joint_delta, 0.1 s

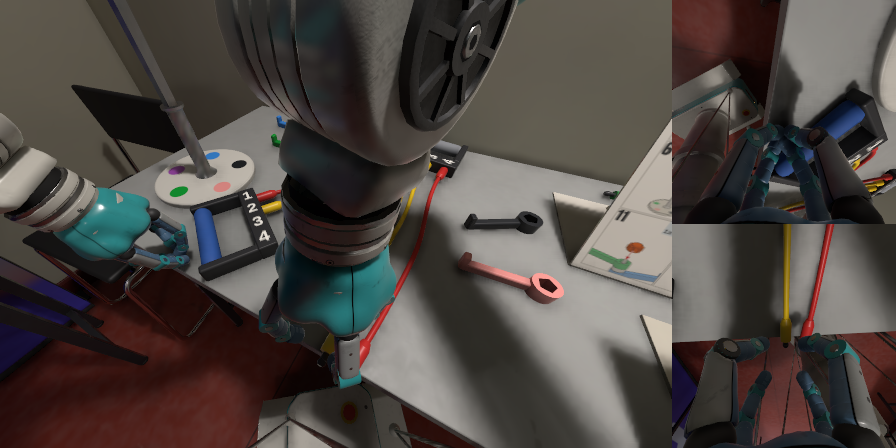R joints 93 18 -107 119 76 -53 -64, 227 -14 74, -9 8 -99, -99 -12 9, 46, tips 0 -30 123, 29 0 124, 0 30 123, -29 0 123. L joints 79 55 -117 116 48 -32 -59, 376 195 19, 17 -28 -95, 93 37 6, 4, tips 0 9 124, 8 0 124, 0 -9 126, -1 0 118. Torso joints 446. Base. Head -8 48. Camera 155 -11 297, 66 -9 -74, -14 -99 0

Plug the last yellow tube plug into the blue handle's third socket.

R485505485487488509491476t500512500i487500500m500487500r513500500 L500500500500500500500496t500494497i494500497m500512494r497500501 B500500500 E501500
